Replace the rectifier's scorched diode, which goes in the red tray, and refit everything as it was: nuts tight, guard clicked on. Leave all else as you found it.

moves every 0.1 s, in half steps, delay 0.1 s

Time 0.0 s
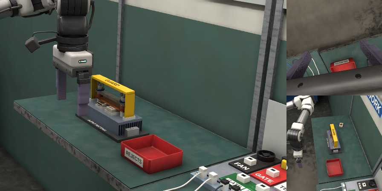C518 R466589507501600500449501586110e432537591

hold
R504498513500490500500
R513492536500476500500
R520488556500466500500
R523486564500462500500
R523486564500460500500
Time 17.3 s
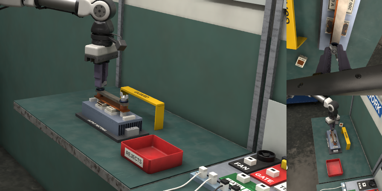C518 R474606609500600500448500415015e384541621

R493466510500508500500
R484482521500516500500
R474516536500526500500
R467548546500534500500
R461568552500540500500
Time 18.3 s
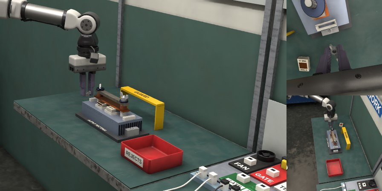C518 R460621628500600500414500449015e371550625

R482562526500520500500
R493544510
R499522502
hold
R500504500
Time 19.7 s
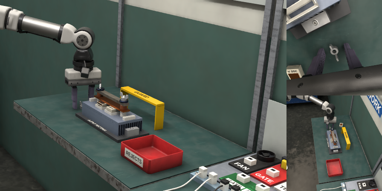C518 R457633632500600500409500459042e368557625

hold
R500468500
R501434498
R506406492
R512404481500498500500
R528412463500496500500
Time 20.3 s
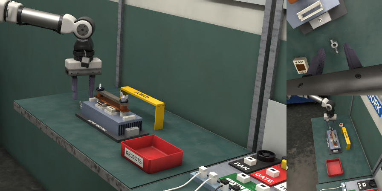C518 R457622632500600500409500459042e368551625

R540426444499492502500
R553450429499490502500
R558468420500490500500
R561482414500490500500
R561484414500490500500
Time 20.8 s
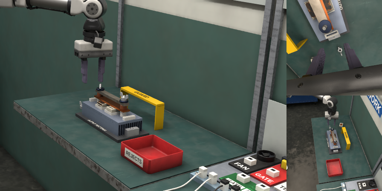C518 R468606618500600500411500454042e378542623

R562488415500490500500
R562488415501490498500
R563488413501490498500
R561486414500490500500
R555488421500492500500
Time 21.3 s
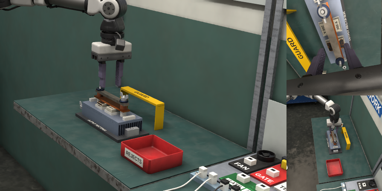C518 R483602596500600501416501446042e396539617

R548490435500492500500
R529494461
hold
R500500500
hold
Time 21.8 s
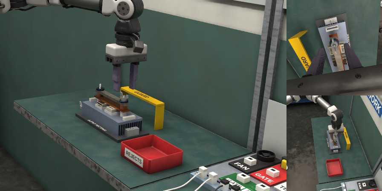C518 R493600582500600501419500441042e408538611

hold
R507512495
R516522490
R527526487
R533520488
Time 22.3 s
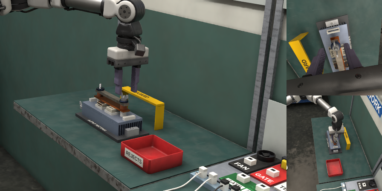C518 R495603581500600500419500442042e409539611

R533512497
R532504508
R525500526
R517498541499500497500
R498500551
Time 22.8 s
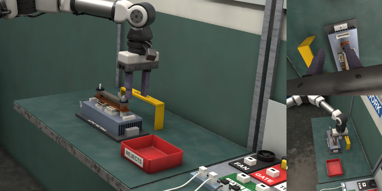C518 R502605583500600500419500442043e415542608

R479500550
R463500532
R455500513
R463498485
R476498467
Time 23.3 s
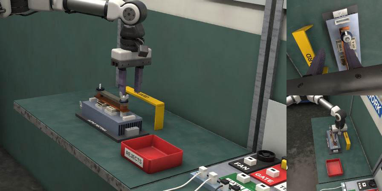C518 R496605590501600500419501441042e408542612

R499498454
R522500450
R539500464
R545500487
R536498517
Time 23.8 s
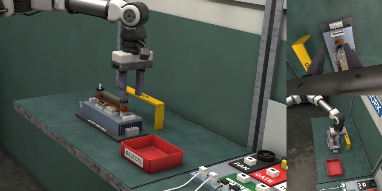C518 R499604582500600500419500442042e412541610

R523498534
R501500546
R478500547
R462500534
R456500515
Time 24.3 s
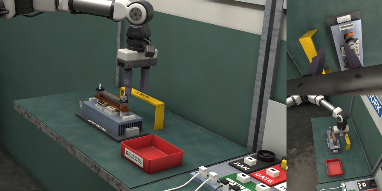C518 R500604590501600500419500441042e413542609

R464500483
R477500466
R499500454
R522498453
R538498466
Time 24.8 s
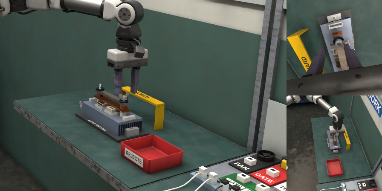C518 R494604585501600500419501442042e407541612

R543500487
R535500516
R523500534
R501500546
R479500548
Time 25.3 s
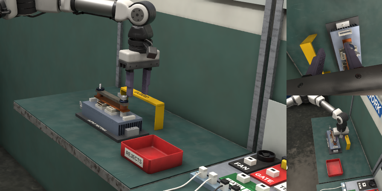C518 R502604585500600500419500442042e415542608

R462498534
R456500520
R464500486
R477500466
R499500454
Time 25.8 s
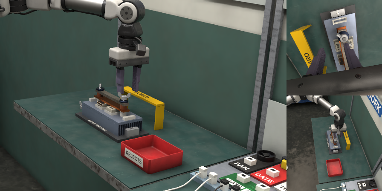C518 R495604589501600500419501441042e407541613

R521498452
R539498464
R546500486
R536500517
R523500534
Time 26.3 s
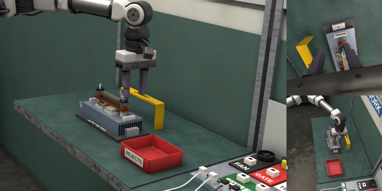C518 R501604582500600500419500442043e414541609

R498500546
R478500547
R463500532
R457500514
R464498483
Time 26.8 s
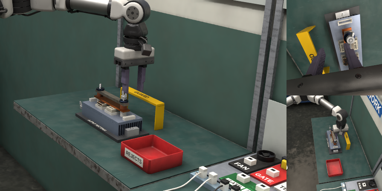C518 R498604591501600500419500441042e410542611

R476498467
R499498454
R522500453
R544500467
R549500488500498500500
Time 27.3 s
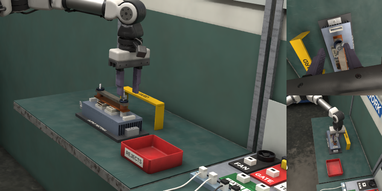C518 R496603583501600500419501442042e409540611

R517500498500486500500
R478500495500474500500
R454502498501464498500
R454506505501460498500
R471514508500460500500
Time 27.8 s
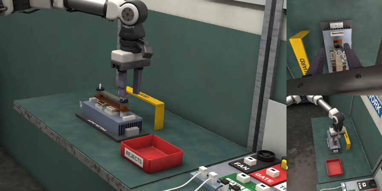C518 R495604581501600501431501428042e411540610

R488516505499462502500
R499510502500476500500
R500504500500490500500
R500500500
hold
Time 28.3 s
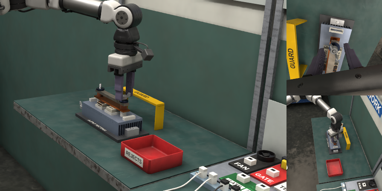C518 R493606582501600500448501414042e407539612

hold
R500500500500500500460
R500500500500500500460
R500500500500500500460
R500500500500500500460
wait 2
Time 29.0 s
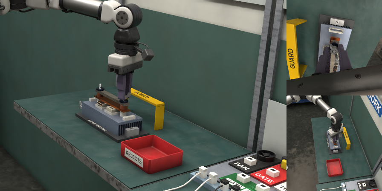C518 R493606582500600500448501414016e408539612

hold
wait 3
R500484500
R501466498
R498456490500504500500
R495462479500510500500
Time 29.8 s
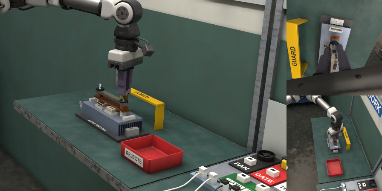C518 R493602582501600500448501414015e407538611

R492496460500520500500
R489536444500532500500
R487568430499540502500
R486580427499540502500
R485584425500540500500
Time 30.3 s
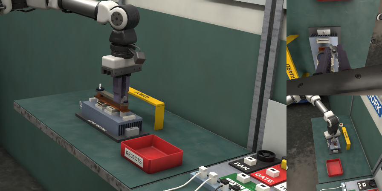C518 R490607570500600500429500429015e409539611

R484586426500540500500
R487586430498536499500
R489584443498530499500
R492568464500518500500
R495546484500508500500
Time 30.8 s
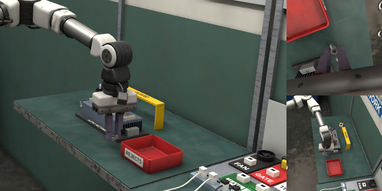C518 R487629553500600500411500454015e417549608

R499522497
hold
hold
R500502500499500502527
hold
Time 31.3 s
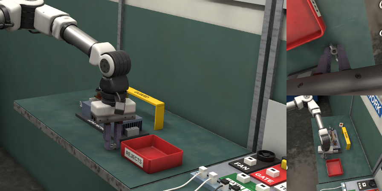C518 R487633552500600500411500455015e419552607

R502500501500500500500
hold
hold
hold
hold
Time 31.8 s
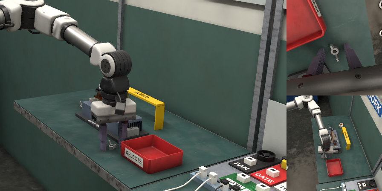C518 R487633552500600500411500455042e419552607

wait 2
R498466508
R498430517
R496408538500496500500
R494410558500494500500
R495414574500492500500
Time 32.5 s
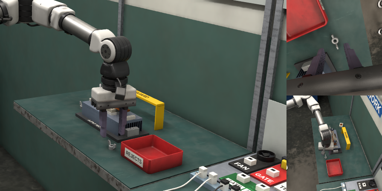C518 R487622556500600500411500454042e415546609

R494418580500492500500
R494420585500490500500
R494422585500490500500
R494424585500490500500
R492428584502492501500
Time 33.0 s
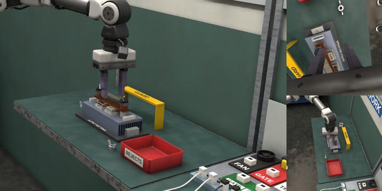C518 R485601576501600500415501448042e403537614

R494450580502492501500
R494484571500492500500
R497534553500494500500
R497576532
R498602512
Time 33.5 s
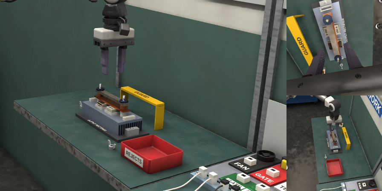C518 R483593594501600500419501442042e395534616

R500606504
R501584498
R501554498
R500524500
R500508500
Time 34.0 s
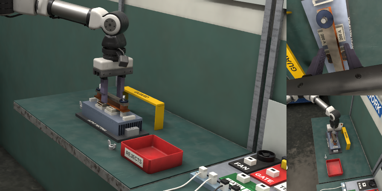C518 R483614596500600500419500442042e396545618

hold
hold
R500500500500500500460
R498500499500500500460
R498500499500500500460
R500500500500500500466
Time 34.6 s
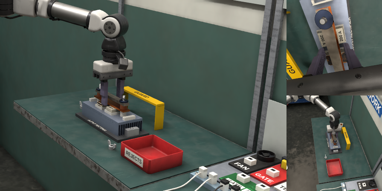C518 R483615596501600500419501442034e396545618

hold
hold
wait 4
R500480500
R500458500
R500440500
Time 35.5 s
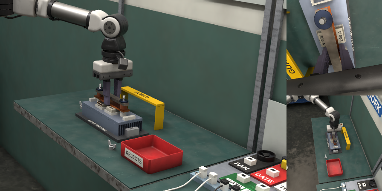C518 R483615596500600500419501442023e396545618

R499434502
R498428499
R496424498
R490436493
R481456488
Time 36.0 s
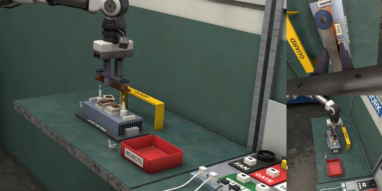C518 R483599595501600500419501442023e395537617

R472492481
R464524474
R459556470
R458572469
R456580468
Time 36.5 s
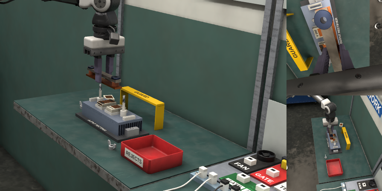C518 R476599590501600501419501442023e390536618

R456580468e481540515
R456580468e485538512
R458580469497500501500
R462578473
R471574478
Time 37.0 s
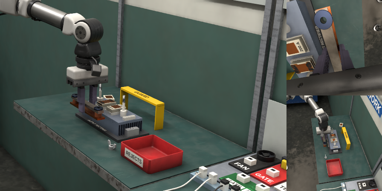C518 R465620583500600500419500442023e385544622

R481558488
R494538495
R498518499
hold
hold
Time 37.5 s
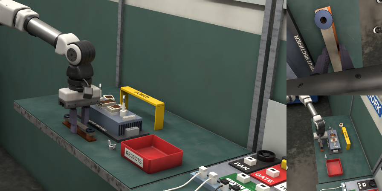C518 R461633580500600500419500442023e385551623

R500502500500500500519
hold
R500500500
hold
hold
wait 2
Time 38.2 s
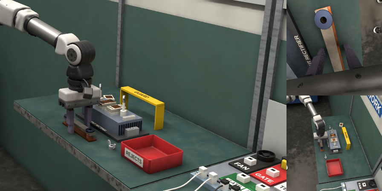C518 R461633580500600500419500442042e385551623

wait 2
R501468503500500500522
R505434507
R515408519
R526408532
R544420550
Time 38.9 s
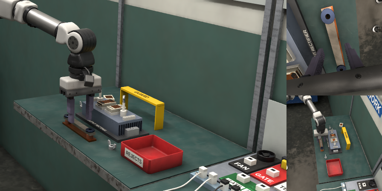C518 R462622581500600500419500442053e383545622

R555438563
R562460571
R560480572
R547516556503500499500
R531544536
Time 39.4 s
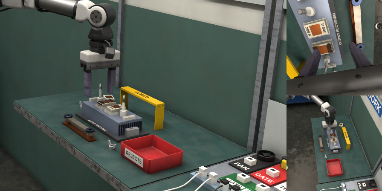C518 R475608596500600499419500442064e388541620

R514552516
R503540506
R500522500
hold
hold
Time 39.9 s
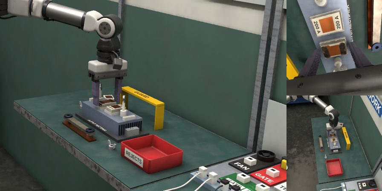C518 R479617601500600500419501442064e391546620

hold
R500500500500500500460
R500500500500500500460
R500500500500500500460
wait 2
R500500500500500500460
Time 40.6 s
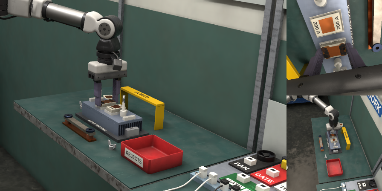C518 R479617601501600501419501442049e391546620

R500500500500500500490
R500500500500500500490
R500500500500500500490
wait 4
R500464500
R503426499
R506396492
R510398481
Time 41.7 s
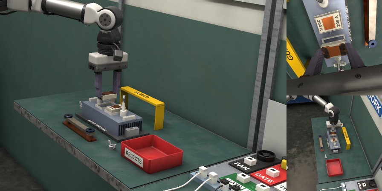C518 R479608601501600501419501442049e391543620

R523422456
R537456434
R547494414
R551520407
R551534403500498500500
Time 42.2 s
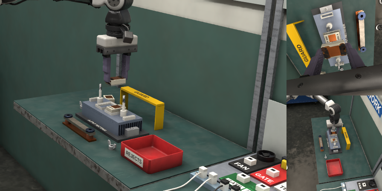C518 R487596586500600500419501442049e399535615

R553538403
R553540403
R551540403
R551538403
R551538403
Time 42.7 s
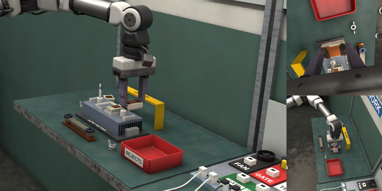C518 R500605562500600500419500441049e418539605

R553538403
R552538405
R543540421
R532536440
R517524468
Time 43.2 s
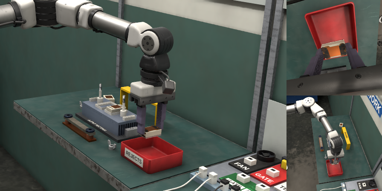C518 R512615540500600500419500441049e436546589

hold
hold
hold
hold
R498534499
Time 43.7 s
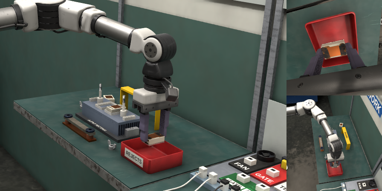C518 R514618537500600500419500441049e438548586

R496564498
R496570498
R497546501
R499522502
R499508502
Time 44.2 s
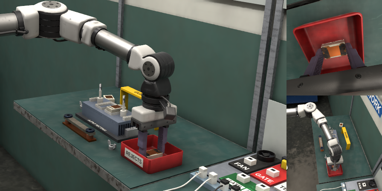C518 R513629537500600500419500441049e439554586

R500504500
hold
hold
R500502500500500500513
R500500500
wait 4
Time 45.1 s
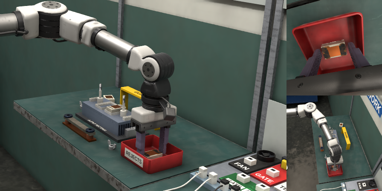C518 R513629537500600500419500441062e439554586

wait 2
R500464500
R499426502500500500503
R500394504
R497390510
R493400530499494502500
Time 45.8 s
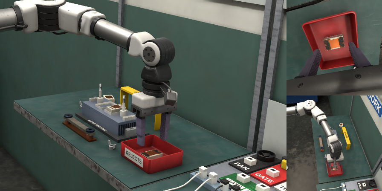C518 R513617537501600500419501441065e438548586

R484418557499486502500
R474446584500474500500
R469472599500468500500
R466494609500466500500
R467504611500466500500
